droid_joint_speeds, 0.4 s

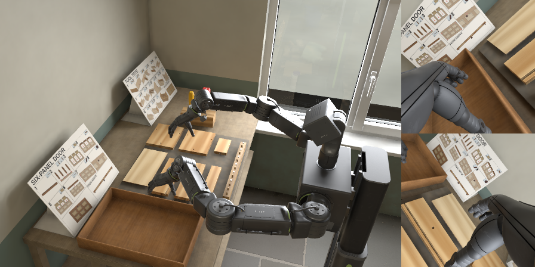R joints 96 37 -78 72 -100 70 -164, 667 -190 1065, 1 0 -100, 94 34 1, 81, tips 13 -11 103, 18 89 104, 3 89 105, -11 90 102, -24 88 85. L joints 92 22 -92 75 60 -68 61, 665 67 956, 1 -1 -100, -100 -1 -1, 81, tips 12 10 103, 18 -89 104, 4 -90 106, -10 -90 103, -24 -88 86. Torso joints 668. Base. Camera 186 1200 2134, 22 -78 -58, -96 -28 2

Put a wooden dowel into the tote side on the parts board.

[-0.01, 0.01, 0.00, -0.01, 0.01, -0.01, -0.02, 0.00, 0.000, 0.000, 0.000, 0.000, 0.000, 0.000, 0.000, 0.000, 0.000, 0.000, 0.000, 0.000, 0.000, 0.000, 0.000, 0.00, -0.02, 0.00, -0.02, 0.00, 0.00, 0.00, 0.00, 0.000, 0.000, 0.000, 0.000, 0.000, 0.000, 0.000, 0.000, 0.000, 0.000, 0.000, 0.000, 0.000, 0.000, 0.000, 0.000, -0.039, 0.131, 0.001]
